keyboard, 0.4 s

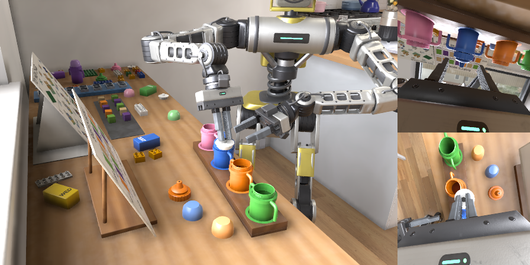R 69 382 817, 15 91 -37, -93 0 -38, 10. L 135 428 933, -89 32 -33, 35 0 -94, 67. Base. Camera 543, 0 42 91, 100 -1 0

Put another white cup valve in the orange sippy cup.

R> d39 f2 s21 q5 x10
